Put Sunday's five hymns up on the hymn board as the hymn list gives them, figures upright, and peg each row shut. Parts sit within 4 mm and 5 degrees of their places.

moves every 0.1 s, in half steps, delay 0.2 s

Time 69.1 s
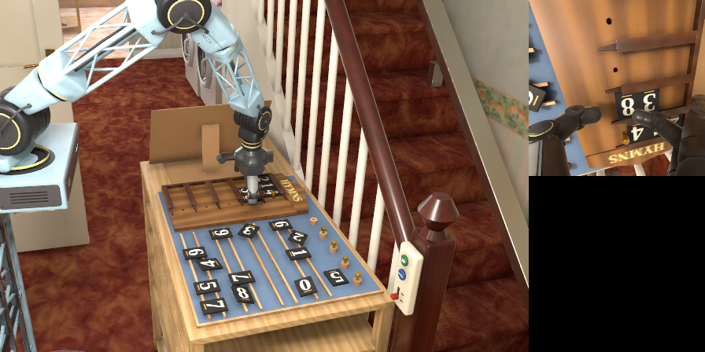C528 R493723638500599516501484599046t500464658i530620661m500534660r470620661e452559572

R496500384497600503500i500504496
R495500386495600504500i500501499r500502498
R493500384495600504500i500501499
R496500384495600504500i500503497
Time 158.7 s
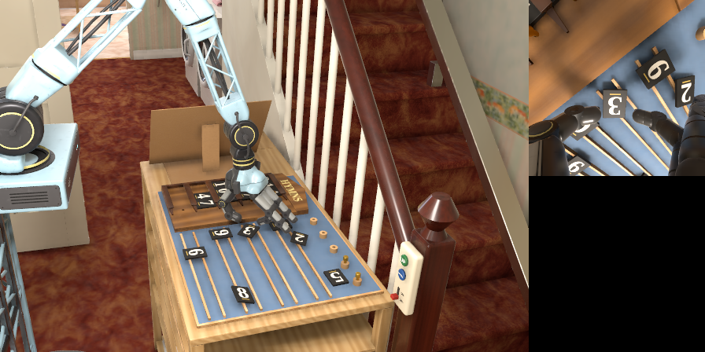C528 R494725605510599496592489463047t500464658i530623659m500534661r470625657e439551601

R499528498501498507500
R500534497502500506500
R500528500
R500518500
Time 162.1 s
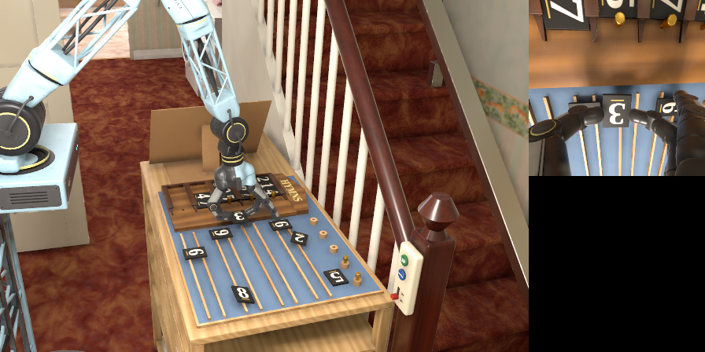C528 R484723611510599504589489543036t500469658i530601674m500528661r470605672e438546588

R452500529504388499500r500499500
R451502532506392501500i500498501r500497501
R451504532506400501500
R457508527504414502500e534536421
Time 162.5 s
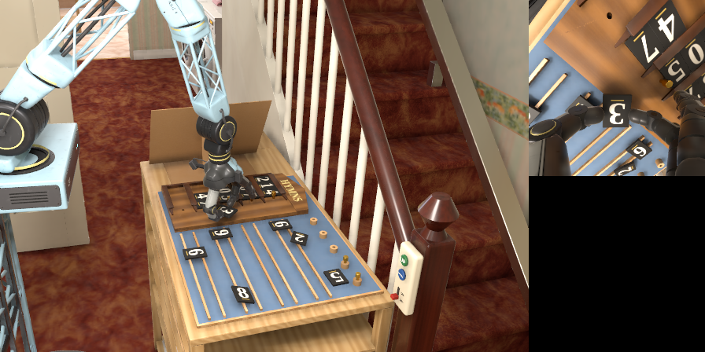C528 R473723618505599513530486594036t500469658i530600674m500528661r470603672e441547573

R466512522504430502500e534540434
R480512514503454503500e527532454
R491506505503480503500
R497500503
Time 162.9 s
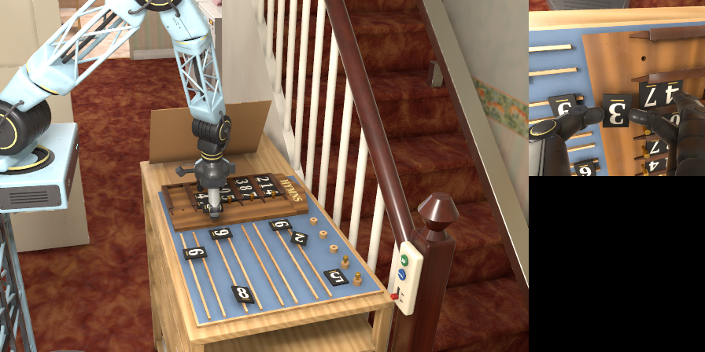C528 R465724623496599516474484595036t500469658i530600674m500528661r470599674e447554562

hold
hold
R500514503500502500500
R498526504500504500500
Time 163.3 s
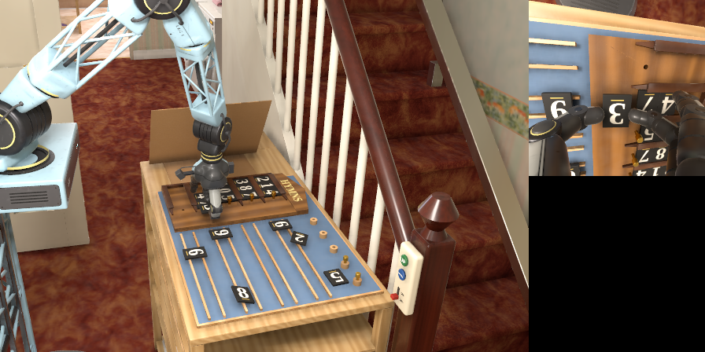C528 R465724624495598516470483594036t500469658i530599674m500528661r470599674e447555560

R498526504
R500518503t500502499m500495498
Rt500501500m500498500
Rt500499500m500501500
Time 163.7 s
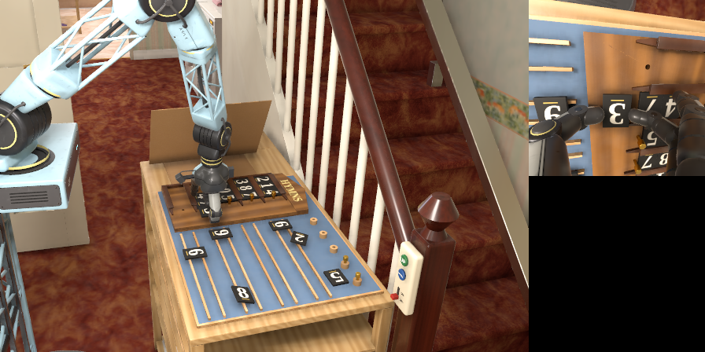C528 R464729624495598517471482594036t500469658i530599674m500528661r470599674e450557564

hold
Rt500498500m500502500
Rm500502500
Rt500496500m500504500
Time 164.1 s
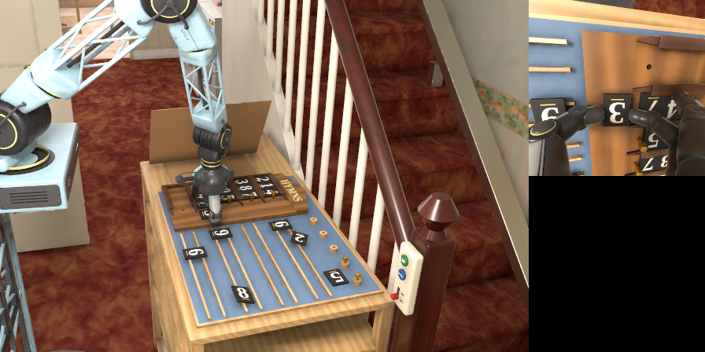C528 R464729624495598517471482594037t500468658i530600674m500529661r470599674e450557564

Rt500497500
hold
hold
hold
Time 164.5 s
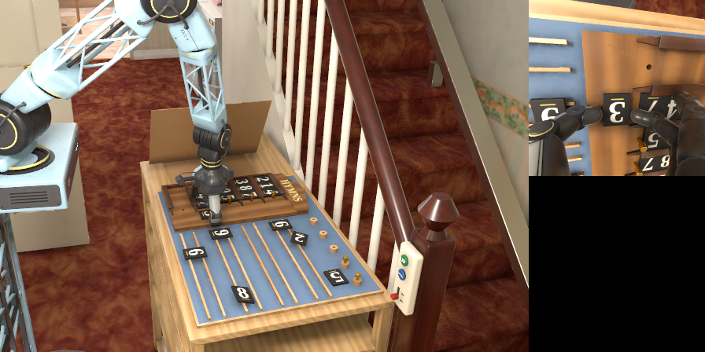C528 R464729624495598517471482594045t500465658i530600674m500533661r470599674e450557564

R499500506
R498498510
R495498517
R492500522500498500500
R489500534
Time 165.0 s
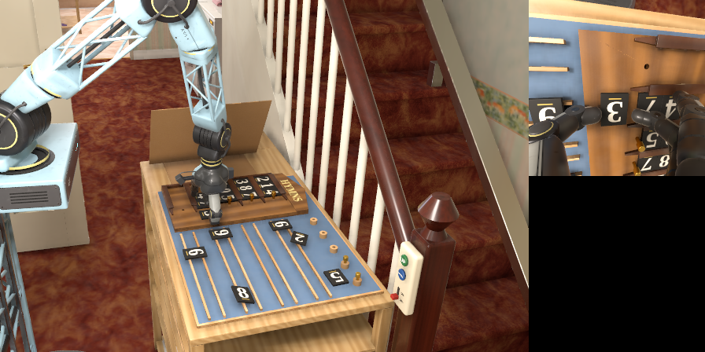C528 R464729626495598517471482594045t500465658i530600674m500533661r470599674e450557566

R485500545500498500500
R483500555
R481500556
R484500549
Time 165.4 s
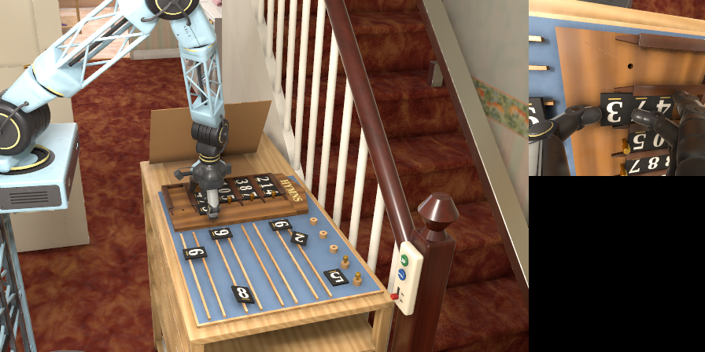C528 R461729635494598517470482594045t500464658i530600674m500533661r470599674e450557574

R486498543
R491498530
R494500521
R498500510
